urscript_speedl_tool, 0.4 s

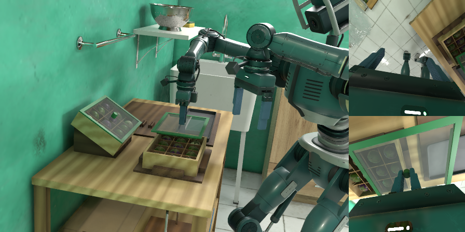R 72 447 1387, 1 100 1, 20 -1 98, 17. L 220 288 970, 0 100 0, -39 0 92, 110. Base. Camera 1318, 3 30 95, 100 -9 0

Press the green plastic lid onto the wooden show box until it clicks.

speedl(in_tool([-0.015, -0.199, 0.001, 0.00, 0.00, 0.00]), a=5) # right
rq_move(255) # right
speedl(in_tool([0.000, 0.000, 0.000, 0.00, 0.00, 0.00]), a=5) # left
rq_move(0) # left
set_base([0.000, 0.000, 0.000])
